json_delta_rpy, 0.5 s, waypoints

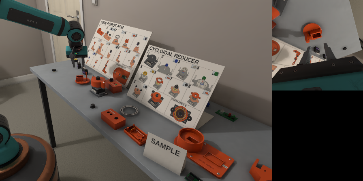R 519 -152 117, 31 24 -92, -62 78 0, 42. Camera -304 -900 508, 81 36 -45, 43 -90 5

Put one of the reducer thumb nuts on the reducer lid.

{"arm": {"position": {"x": 41.9, "y": 203.3, "z": -31.9}, "rotation": {"roll": -5.9, "pitch": 7.2, "yaw": -17.3}}}
